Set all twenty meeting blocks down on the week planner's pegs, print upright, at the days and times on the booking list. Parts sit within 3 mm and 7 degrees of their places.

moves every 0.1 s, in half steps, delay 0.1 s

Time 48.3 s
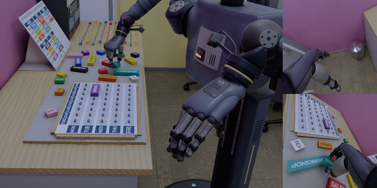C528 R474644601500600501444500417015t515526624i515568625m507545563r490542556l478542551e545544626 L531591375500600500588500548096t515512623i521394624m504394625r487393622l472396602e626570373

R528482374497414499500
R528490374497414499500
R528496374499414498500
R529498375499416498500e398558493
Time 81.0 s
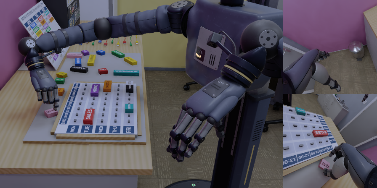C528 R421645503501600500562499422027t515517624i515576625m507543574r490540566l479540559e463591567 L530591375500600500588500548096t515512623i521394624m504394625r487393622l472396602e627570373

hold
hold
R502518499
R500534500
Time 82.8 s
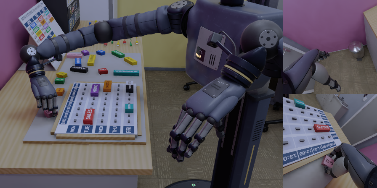C528 R420652503500600500561500421015t515526624i515568625m507543572r490540564l479539557e464594566 L530591375500600500588500548096t515512623i521394624m504394625r487393622l472396602e626570373

R504454503500498500500m500500497r500500497
R520452512500488500500m500500497r500500497l500500498
R541460524500478500500m500500497r500501497l500500498
R573470542502460499500
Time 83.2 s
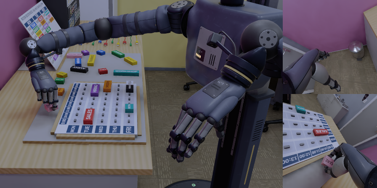C528 R422645504500600500564500424015t515526624i515568625m507543568r490540560l479540554e464591569 L530591375500600500588500548096t515512623i521394624m504394625r487393622l472396602e626570373

R600482559502444499500m500500497r500501498l500501498
R612494566499438498500
R612500566499438498500
R612504566501438497500m500501499r499501499l500501499
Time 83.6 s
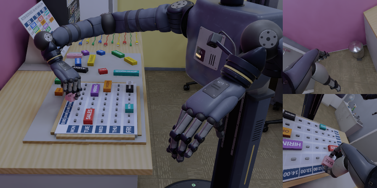C528 R442640515499600500588501453015t515526624i515568625m507543564r490541557l479541552e468589583 L530591375500600500588500548096t515512623i521394624m504394625r487393622l472396602e626570373

R609508564501438497500
R589512551501450497500
R563512535501466497500t501513497m500501499r500502499
R532508519501482497500
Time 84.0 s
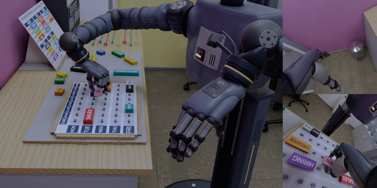C528 R465641527499600499600501494015t515526624i515568625m507544563r490542557l478541551e475587594 L531591375500600500588500548096t515512623i521394624m504394625r487393622l472396602e626570373

hold
hold
hold
R500506500502500499500
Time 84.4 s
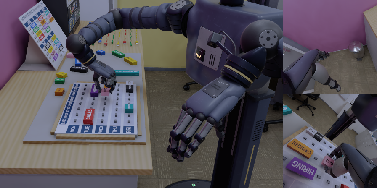C528 R469642530500600500600500502016t515526624i515568625m507545562r490543556l478542551e476587596 L530591375500600500588500548096t515512623i521394624m504394625r487393622l472396602e626570373

R500514500502498499500
R498522501
R498524501
R500522500
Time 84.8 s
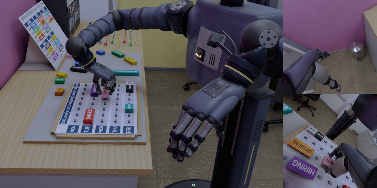C528 R469645530501600500600499503016t515526624i515568625m507545562r490543556l478542551e476588595 L531591375500600500588500548096t515512623i521394624m504394625r487393622l472396602e626570373

R500516500
R500508500
hold
hold
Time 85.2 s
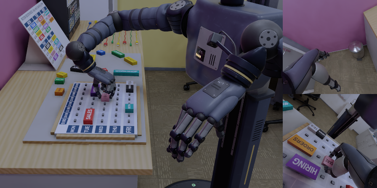C528 R469649530500600500600500503016t515526624i515568625m507545562r490543556l478542551e476590595 L531591375500600500588500548096t515512623i521394624m504394625r487393622l472396602e627570373

R500502500t500507499i501494499
Rt500501500i500500501
Rt500498500i500501500
R500500500t500497500i500502500
R500494500t500496500i500503499
R500484500t500494500i500507500m500499503r500499502l500499501
R500474500t500494500m500499506r500500504l501497503
R499470503500498500500r500499504l501498505
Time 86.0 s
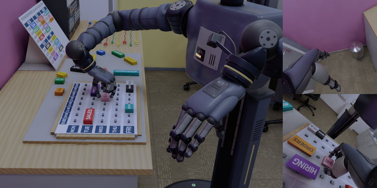C528 R469647530500600500600500503023t515521624i514573625m507545563r490543556l478541551e476589595 L530591375500600500588500548096t515512623i521394624m504394625r487393622l472396602e626570373

R482474514500486500500m500500506r500497504e495484498
R461480529500470500500m499500506r500497504l500500502
R431488549500448500500r500499504l500501503
R406494568500426500500r500501503e484476481
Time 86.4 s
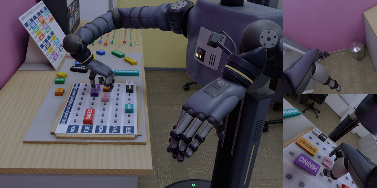C528 R465642533500600500599500515028t515517624i514577626m506544571r490540562l479539556e475586594 L531591375500600500588500548096t515512623i521394624m504394625r487393622l472396602e626570373

R395498576501418502500m500500501r500500502l500500502e479448481
R394498578501416502500r500500502l500500501e485444488
R394498578501416502500e493452495
R394500578503416501500l501500501e497450499 Le503496501
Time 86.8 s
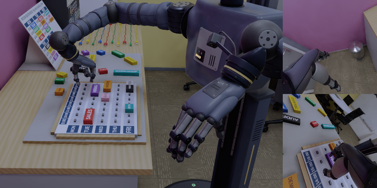C528 R443641549500600499574500567029t515517624i515577626m506544574r490540565l478539559e471578591 L530591375500600500588500548096t515512623i521394624m504394625r487393622l472396602e626571373

R393506581503414501500e504464507
R396512578501418502500e509484513
R417518562502434504500e511494517
R441520543502452504500
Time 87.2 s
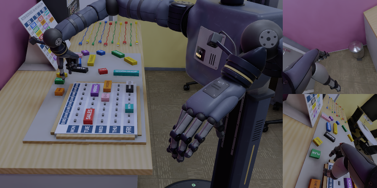C528 R420642567501600499520500598029t515517624i515577626m506544574r490540566l479539559e471571592 L531591375500600500588500548096t515512623i521394624m504394625r487393622l472396602e627570373

R469514523501474502500
hold
R500502500501498502500
hold
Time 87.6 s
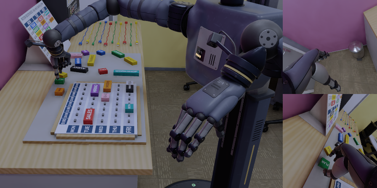C528 R412645573501600500498500600029t515517624i515577626m506544574r490540566l479539559e473571594 L530591375500600500588500548096t515512623i521394624m504394625r487393622l472396602e626570373

hold
hold
R500516500
R500530500
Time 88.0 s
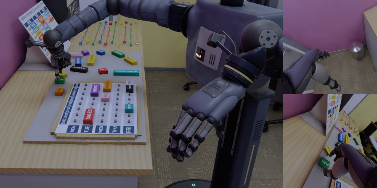C528 R412646573500600500498500600029t515517624i515577626m506544574r490540566l479539559e473571594 L530591375500600500588500548096t515512623i521394624m504394625r487393622l472396602e626570373

R500532500
R500524500
R500512500
R500504500
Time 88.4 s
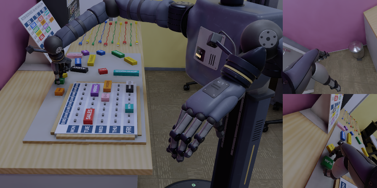C528 R412652573500600500498500600029t515517624i515577626m506544574r490540566l479539559e472573593 L530591375500600500588500548096t515512623i521394624m504394625r487393622l472396602e626570373

hold
R500500500500498500500
hold
Rt500504500i500495500
Rt500512500i500487500
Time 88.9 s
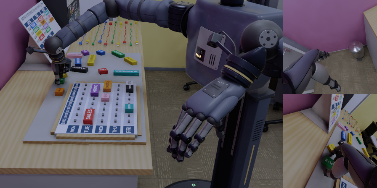C528 R412652573500600500497500600029t515517624i515577626m506544574r490540566l479539559e472573593 L530591375500600500588500548096t515512623i521394624m504394625r487393622l472396602e626570373

hold
Rt501503500i501496499r500500499
Rt501506499i502492498m500500498r500500498l500500498
Rt501512497i502487496m500500497r500500497
